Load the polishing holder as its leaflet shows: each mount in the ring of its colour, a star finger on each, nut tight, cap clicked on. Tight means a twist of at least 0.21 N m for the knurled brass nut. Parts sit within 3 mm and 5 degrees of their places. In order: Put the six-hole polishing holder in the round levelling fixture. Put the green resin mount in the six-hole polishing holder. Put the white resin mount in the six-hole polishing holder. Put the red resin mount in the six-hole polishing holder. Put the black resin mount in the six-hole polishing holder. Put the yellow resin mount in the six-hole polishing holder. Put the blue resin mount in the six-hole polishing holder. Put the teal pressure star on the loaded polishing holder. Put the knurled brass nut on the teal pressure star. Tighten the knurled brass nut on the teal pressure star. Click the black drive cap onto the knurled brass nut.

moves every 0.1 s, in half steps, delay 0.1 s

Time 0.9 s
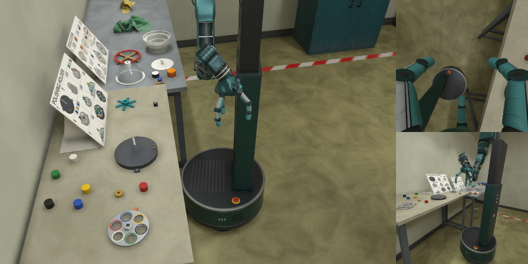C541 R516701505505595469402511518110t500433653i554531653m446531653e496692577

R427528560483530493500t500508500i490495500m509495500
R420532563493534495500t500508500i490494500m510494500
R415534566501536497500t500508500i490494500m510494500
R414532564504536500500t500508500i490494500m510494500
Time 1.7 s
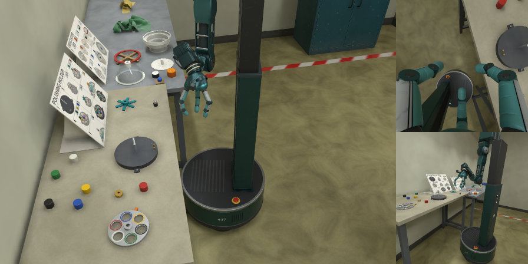C541 R483713529492593464421516559065t500452653i532518653m468519653e495700608

R426528553501530497500t500512500i495497500m505497500
R445522542501524497500t500513499i495497499m505497499
R467514524501514497500t500510499i498499499m502499499
R485506510t500509497i486492494m514492494
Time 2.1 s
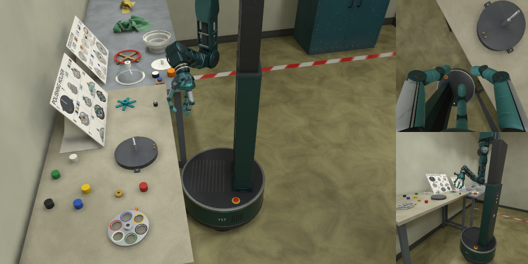C541 R469718540488593466435518573040t500469652i523514652m476514652e499700618

R496502502t500502500i499499500m501499500
Rt500502499i497499499m503499499
Rt500513496i488493494m512493494
Rt500502501i503502502m497502502 B499500502
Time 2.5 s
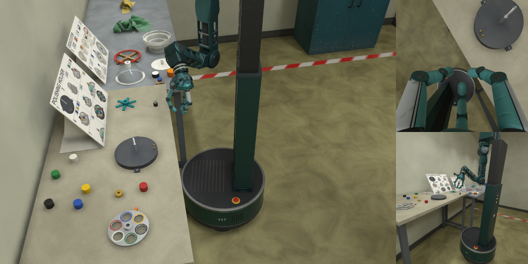C541 R469719540488593467435518574031t500473651i519511651m481511651e499700618

Rt500504499i494497498m506497498 B498500506
Rt500494503i510506504m490506504 B496500513
B494500521
R502500499 B492500528
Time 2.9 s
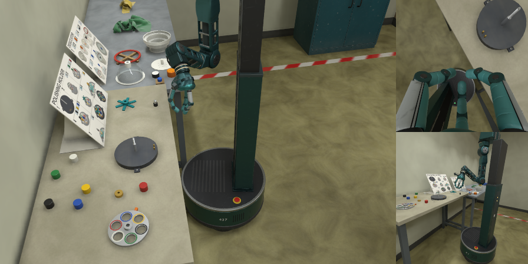C541 R472719538489593466432518572029t500475652i519511651m481511651e501700617

B490500534
B488500540
B487499546
B485499552
